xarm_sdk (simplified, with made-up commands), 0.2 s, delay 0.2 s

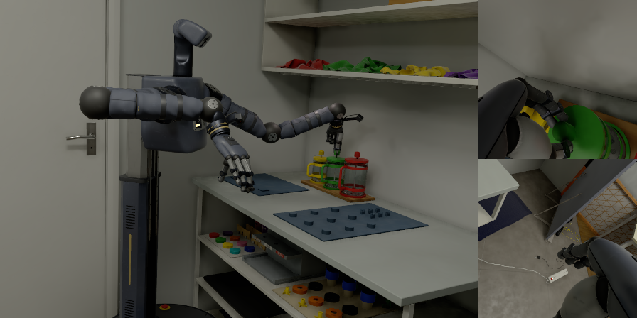R 400 -441 239, 0 0 -100, 87 -50 0, 96, tips 15 -12 123, 21 106 124, 4 106 125, -13 107 122, -28 104 102. L 592 603 192, 0 0 -100, 8 -100 0, 22, tips 15 -27 125, 24 -64 126, 6 -64 126, -10 -40 66, -22 -39 60. Base. Camera 771 -1750 565, -26 95 -19, 96 28 5
right.set_servo_cartesian([400.0, -440.6, 239.4, -179.8, 0.1, 60.2])
right.set_gripper_position(850)
right.move_thumb(15.0, -12.0, 123.1)
right.move_index(21.1, 105.7, 124.2)
right.move_middle(4.0, 106.3, 125.3)
right.move_ring(-12.5, 106.7, 121.6)
right.move_little(-28.1, 104.4, 102.2)
left.set_servo_cartesian([592.1, 603.1, 192.4, -179.9, -0.2, 4.6])
left.set_gripper_position(192)
left.move_thumb(14.7, -27.4, 124.9)
left.move_index(23.8, -64.0, 125.9)
left.move_middle(5.8, -64.0, 125.6)
left.move_ring(-9.7, -40.2, 65.7)
left.move_little(-21.6, -38.8, 59.7)
base.move(0.0, 0.0, 0.0)

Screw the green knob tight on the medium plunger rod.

right.set_servo_cartesian([399.9, -440.1, 239.6, -179.8, 0.1, 60.2])
left.set_servo_cartesian([592.0, 603.5, 189.8, -180.0, -0.2, 4.6])
left.set_gripper_position(38)
left.move_thumb(16.7, -42.7, 120.3)
left.move_index(22.8, -56.9, 123.3)
left.move_middle(5.8, -59.0, 123.2)
left.move_ring(-9.7, -40.2, 62.7)
left.move_little(-20.6, -38.8, 56.7)
